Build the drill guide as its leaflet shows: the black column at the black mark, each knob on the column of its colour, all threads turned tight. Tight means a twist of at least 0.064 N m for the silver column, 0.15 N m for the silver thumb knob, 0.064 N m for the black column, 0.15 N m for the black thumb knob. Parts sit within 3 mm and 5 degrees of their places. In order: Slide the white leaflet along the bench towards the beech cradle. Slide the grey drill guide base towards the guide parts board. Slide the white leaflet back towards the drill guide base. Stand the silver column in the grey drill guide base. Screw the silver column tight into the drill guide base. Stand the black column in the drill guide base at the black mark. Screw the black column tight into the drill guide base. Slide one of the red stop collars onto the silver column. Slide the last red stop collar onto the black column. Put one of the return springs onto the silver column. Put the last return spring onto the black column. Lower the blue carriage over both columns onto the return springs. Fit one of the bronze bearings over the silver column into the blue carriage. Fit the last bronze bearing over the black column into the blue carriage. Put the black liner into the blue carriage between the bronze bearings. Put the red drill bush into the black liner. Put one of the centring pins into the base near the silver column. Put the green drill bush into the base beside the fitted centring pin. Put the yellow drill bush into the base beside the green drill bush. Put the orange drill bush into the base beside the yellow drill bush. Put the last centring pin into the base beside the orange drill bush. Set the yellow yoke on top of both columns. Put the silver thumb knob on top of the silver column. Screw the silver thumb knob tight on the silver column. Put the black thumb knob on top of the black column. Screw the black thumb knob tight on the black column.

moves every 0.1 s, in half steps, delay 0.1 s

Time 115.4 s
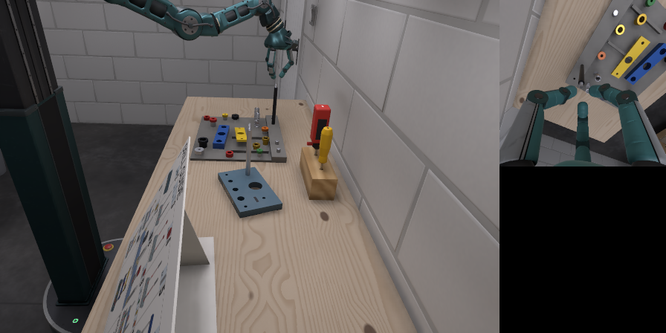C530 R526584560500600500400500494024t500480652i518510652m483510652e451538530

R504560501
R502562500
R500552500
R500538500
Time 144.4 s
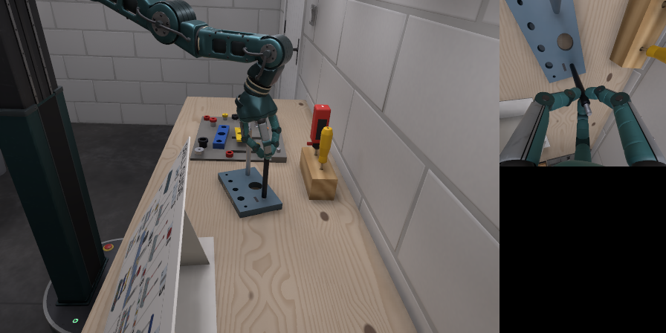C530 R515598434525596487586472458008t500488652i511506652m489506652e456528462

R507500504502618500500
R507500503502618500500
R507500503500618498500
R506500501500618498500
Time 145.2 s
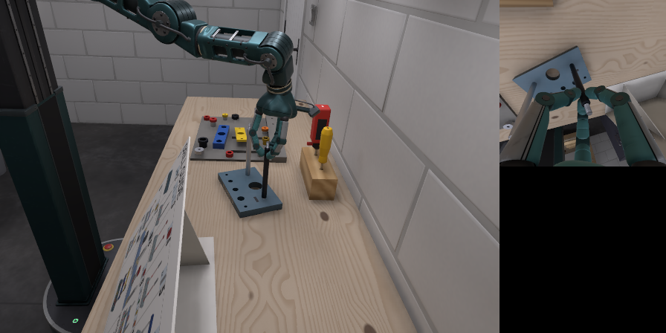C530 R515598435482596478441471424008t500488652i512507652m490506652e456528462

R503500495500618498500
R501500496500618500500
R499500496498608500500
R500500498498568500500
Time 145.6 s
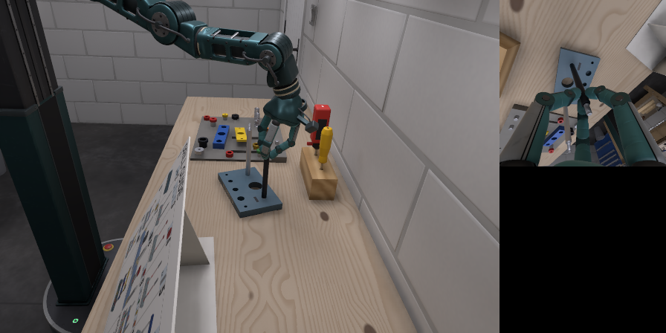C530 R516598434472596502404471506008t500488652i511507652m490506652e456529462

R500500500500524500500
R500500502500504500500
Ri481488487
hold
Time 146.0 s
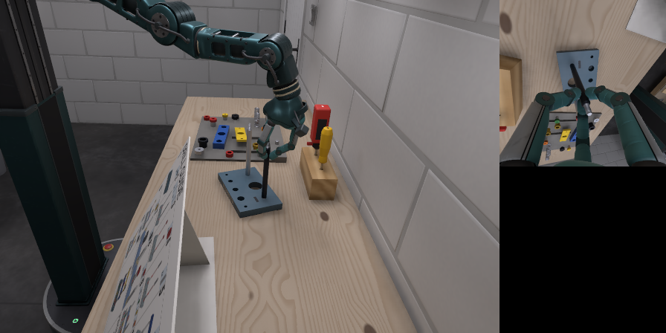C530 R516598434472596505405472516008t500488652i511507652m490506652e456529462

Rt500512494i485491491m514491491
R498500500500496500500t500504498i495497497m505497497
R498500500500494500500t500499500i501500500m499500500
R498500500500492500500t500499500m499501500
R500500502500482500500t500498500i501501500m499501500
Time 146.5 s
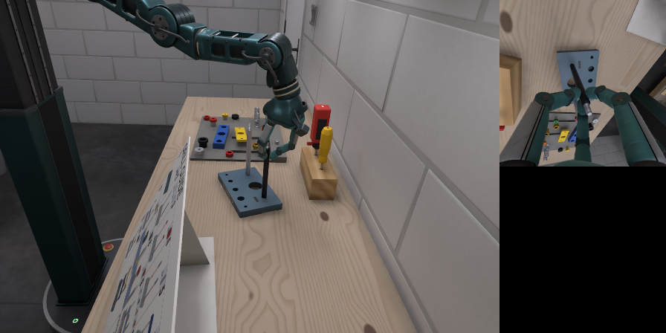C530 R516598434472596504405472514011t500486653i513507653m488507652e455530462

R499500502500444502500t500498500i502501500m498501500
R497500505500406502500t500496500i503502500m497502500
R497500505500388500500
R499500504500384498500t500497500i501501500
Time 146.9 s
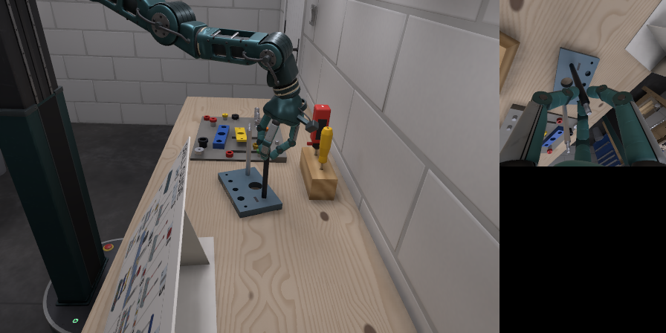C530 R515598434473596490410471466017t500483653i515509653m486508652e456530462

R497500503500384500500
R495500503500384500500
R496500501500384500500m499501500
R496500501500382502500
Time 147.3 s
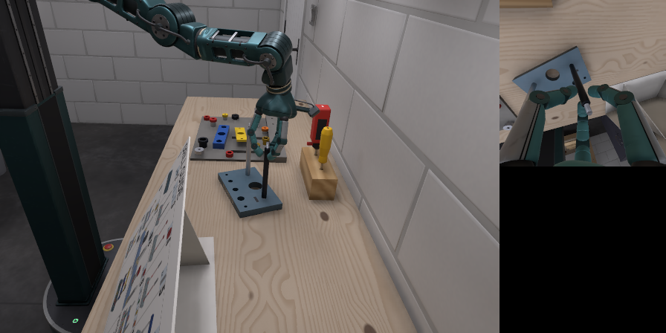C530 R515598435491596473468471410020t500481653i516509653m485509652e455530462

R496498499500384502500
R496500499500384502500
R496500499500384500500
R496498499500382500500
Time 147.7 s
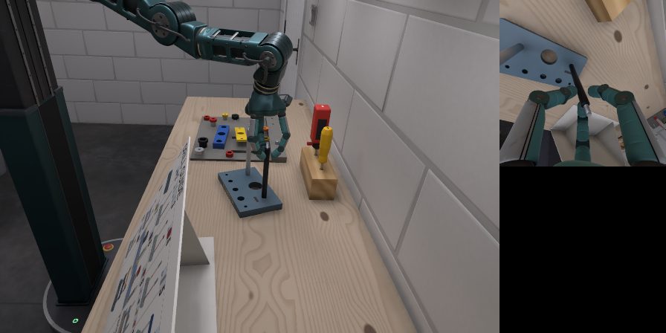C530 R515598434515596475549471418021t500481653i516509653m484509652e456529462

R495500497500384502500
R498500499500384502500
R501498498500384500500
R501500498498384500500
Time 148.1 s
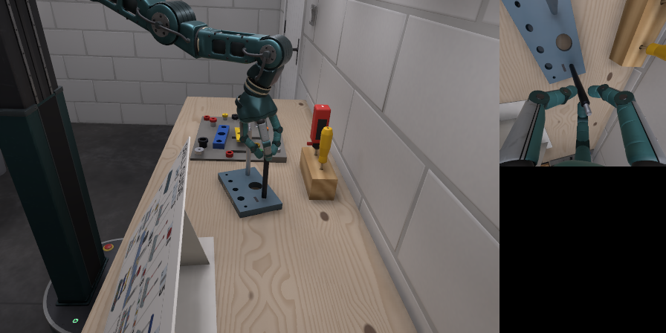C530 R515598434528596496595471485021t500481653i516509653m484509652e456529462

R501500498498382500500
R502500500500382500500
R501500498500384500500
R503500497498386500500
